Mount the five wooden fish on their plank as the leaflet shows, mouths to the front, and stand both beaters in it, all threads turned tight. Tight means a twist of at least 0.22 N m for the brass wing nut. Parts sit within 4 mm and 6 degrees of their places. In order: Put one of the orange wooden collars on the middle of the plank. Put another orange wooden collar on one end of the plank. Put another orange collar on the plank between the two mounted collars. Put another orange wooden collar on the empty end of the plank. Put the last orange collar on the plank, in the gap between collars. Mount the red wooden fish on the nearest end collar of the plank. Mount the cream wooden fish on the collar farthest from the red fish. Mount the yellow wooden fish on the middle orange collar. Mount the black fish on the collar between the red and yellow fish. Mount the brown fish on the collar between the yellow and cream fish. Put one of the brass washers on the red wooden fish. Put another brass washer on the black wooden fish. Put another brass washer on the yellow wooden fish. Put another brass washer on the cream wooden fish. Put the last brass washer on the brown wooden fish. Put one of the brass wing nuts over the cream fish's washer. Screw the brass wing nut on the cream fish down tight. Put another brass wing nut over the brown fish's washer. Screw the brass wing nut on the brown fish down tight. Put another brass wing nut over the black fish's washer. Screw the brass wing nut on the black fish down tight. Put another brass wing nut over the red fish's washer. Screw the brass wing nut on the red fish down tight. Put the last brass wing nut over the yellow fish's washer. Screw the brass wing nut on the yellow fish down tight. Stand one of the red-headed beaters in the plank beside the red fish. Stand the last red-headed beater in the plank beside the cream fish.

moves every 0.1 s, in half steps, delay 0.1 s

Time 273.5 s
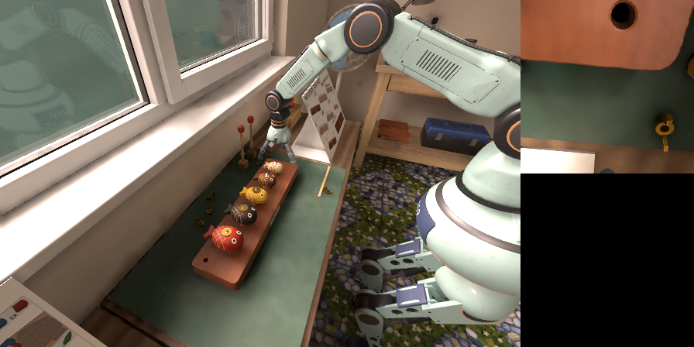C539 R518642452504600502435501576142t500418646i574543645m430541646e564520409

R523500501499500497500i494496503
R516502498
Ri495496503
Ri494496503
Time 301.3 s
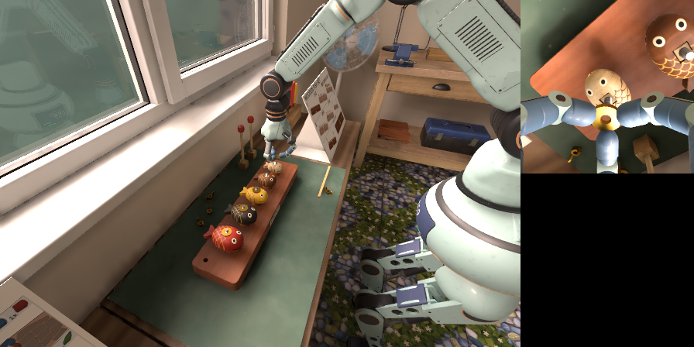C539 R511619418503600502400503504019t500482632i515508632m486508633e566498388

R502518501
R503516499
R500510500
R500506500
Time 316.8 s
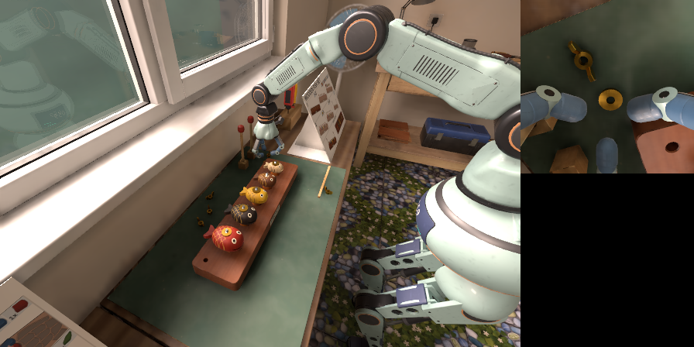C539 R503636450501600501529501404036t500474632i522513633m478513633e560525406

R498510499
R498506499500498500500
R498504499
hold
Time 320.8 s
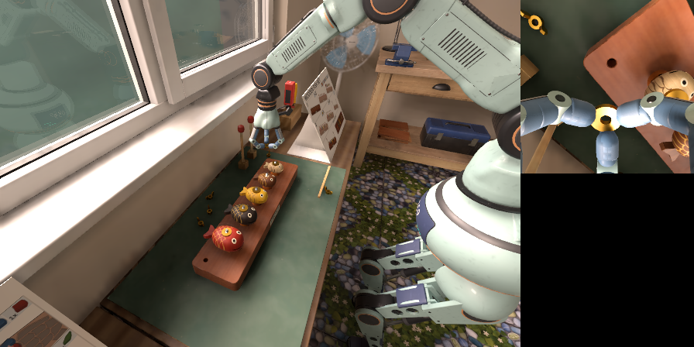C539 R503614428499600500494500400019t500481632i515508632m486508632e566500391

R499496389499528497500
R499506396499526497500
R500516421500520500500
R501520448499514502500
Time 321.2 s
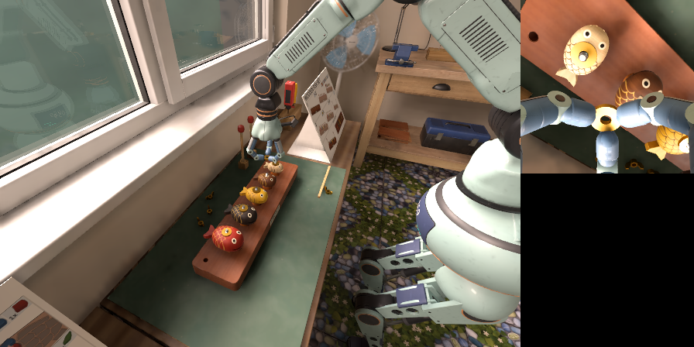C539 R503614405500600500474500403019t500481632i515508632m486508632e565495381

R499512476
R500504493498502499500
hold
hold
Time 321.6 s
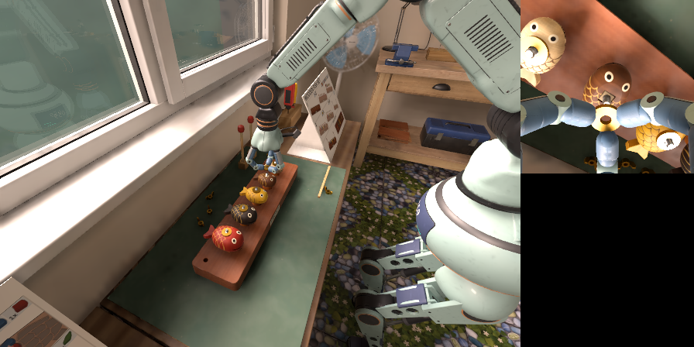C539 R503616400500600500469500405019t500481632i515508632m486508632e565495379

R499504502
R497510501
R498516499
R498518499
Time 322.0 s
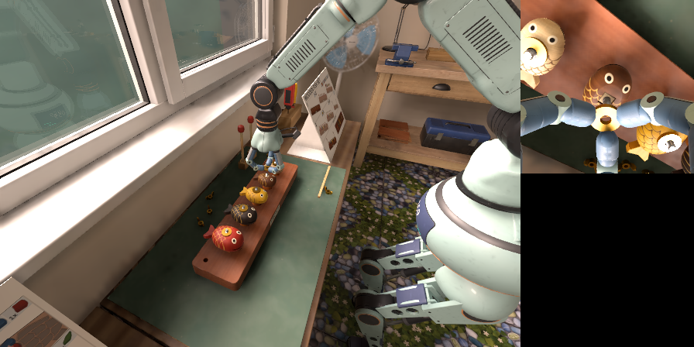C539 R503618400500600500469500405019t500481632i515508632m486508632e564497380

R500518500
R500516500
R500510500
R500506500
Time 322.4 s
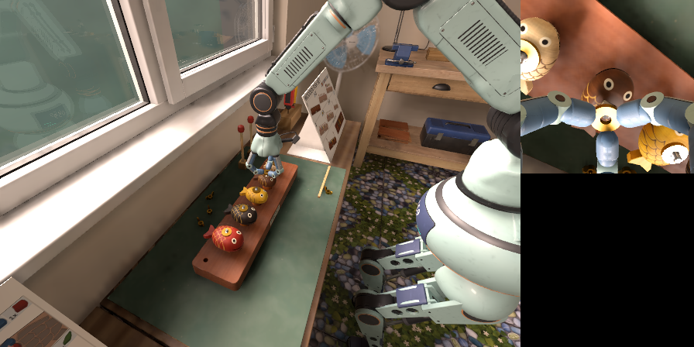C539 R503621400500600500469500405019t500481632i515508632m486508632e562498380

hold
hold
hold
R500508500
R500516500t500503498i496497497m503498498
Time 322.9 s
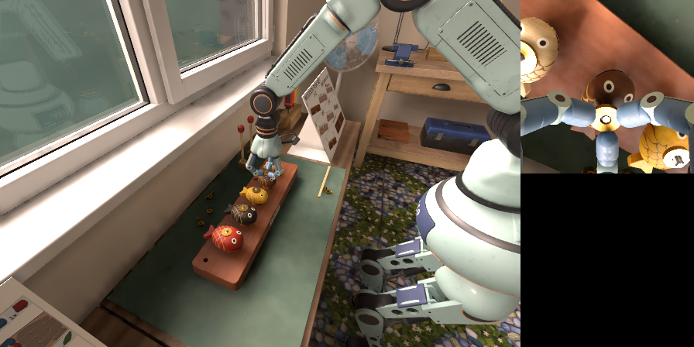C539 R503622400500600500469500405019t500481632i515508632m486508632e562499380

R500512500t500501499i499499499m501499499
Rt500499500i501501500m499501500
Rt500497500i503502500m497502500
Rt500495500i505503500m495503500
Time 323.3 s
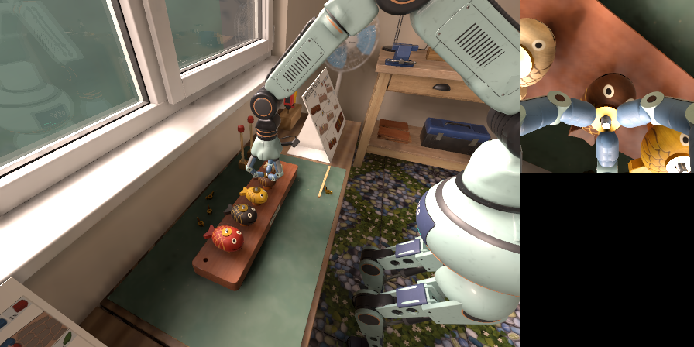C539 R503624400500600500469500405020t500481632i515509632m486509631e561500381

Rt500495500
Rt500498501m496502501
Rt500499501i502501501
hold
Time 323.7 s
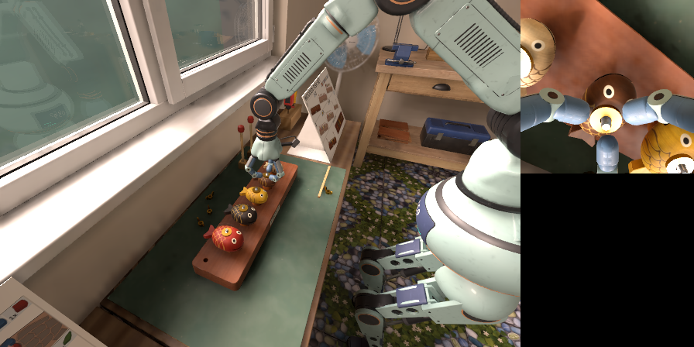C539 R503624400500600500469500405031t500476633i520511632m480512632e561500381

hold
R500486514500496500500t500501500
R501470534500492500500
R505468568500486500500
R505476597500478500500
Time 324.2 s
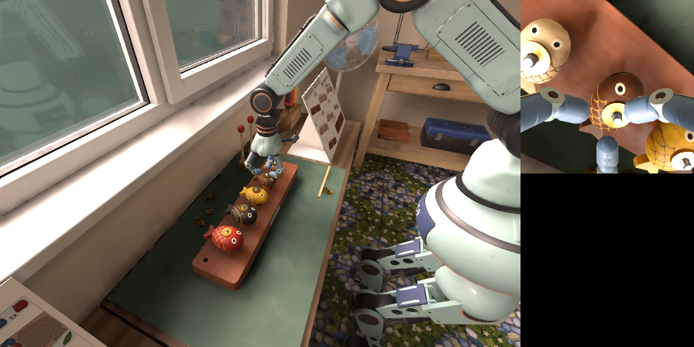C539 R503620405500600500474500404031t500477633i520512633m480512632e564498384

R505484611500474500500
R506492614500474500500
R506498614500474500500
R507506613500474500500
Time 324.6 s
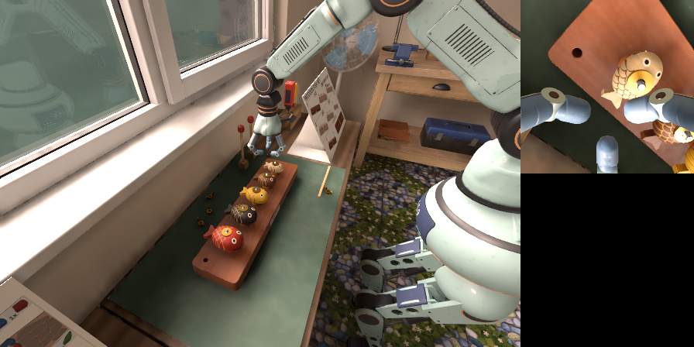C539 R505617429500600499492499400031t500477633i520512633m480512632e565504395

R507520613502472501500
R506534607502472501500
R505554590502474501500
R504570570502476501500
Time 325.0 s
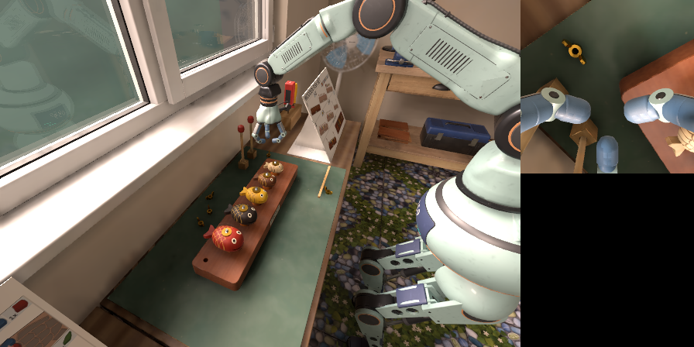C539 R506622453500600499513499401031t500477633i520512633m480512632e564518408

R502572540502482501500
R500562514502488501500
R499536502502492501500
hold
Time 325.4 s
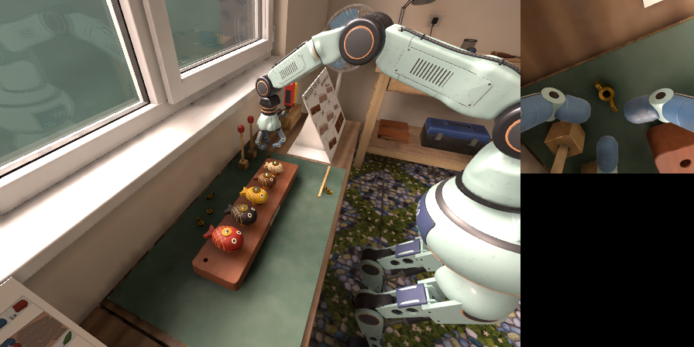C539 R507636461500600499526499403031t500477633i520512633m480512632e563530412

hold
hold
R498520499
R498538499
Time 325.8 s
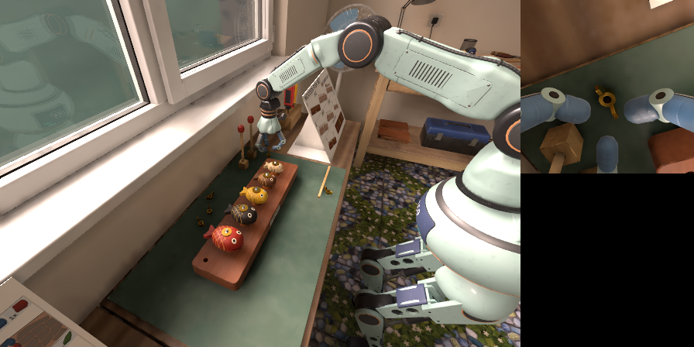C539 R506637461500600500527500404031t500477633i520512633m480512632e563531412

R500546500
R500542500
R500526500
R500508500
